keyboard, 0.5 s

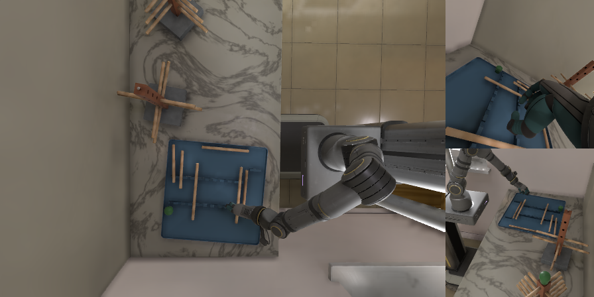R 72 970 -258, -18 98 -11, -91 -13 39, 10, tips 15 24 91, 14 56 92, 5 37 62. Base. Camera 1106, 3 100 -3, 100 -3 0

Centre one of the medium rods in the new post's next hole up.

> d13 f62 s37 i2 q12 l1
